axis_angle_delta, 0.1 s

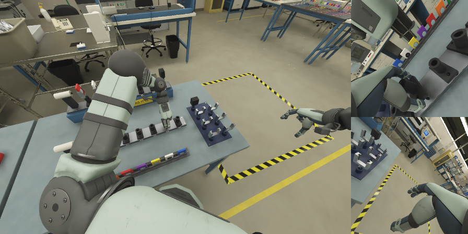R 524 -331 191, -1 0 -100, 93 36 -1, 73, tips 12 -3 104, 20 82 105, 5 82 105, -9 34 56. L 443 201 61, 1 0 -100, 76 65 1, 54, tips 13 -6 105, 20 -72 106, 6 -72 105, -8 -36 46. Base. Head 20 54. Camera 125 24 597, 55 20 -81, 34 -94 0

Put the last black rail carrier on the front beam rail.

right position: -0.1 0.1 0.0; rotation: -0.88 -0.47 0.05 0.1; gripper: 7.3; thumb: 0.1 0.0 0.0; index: 0.0 0.0 0.0; middle: 0.0 0.1 0.0; ring: 0.0 0.0 0.0
left position: 0.0 0.1 -0.4; rotation: -0.19 -0.48 0.86 0.2; gripper: 3.9; thumb: 0.0 -1.1 -0.1; index: 0.0 0.3 0.0; middle: 0.0 0.7 -0.1; ring: 0.0 0.0 0.0
base: 0.0 0.0 0.0
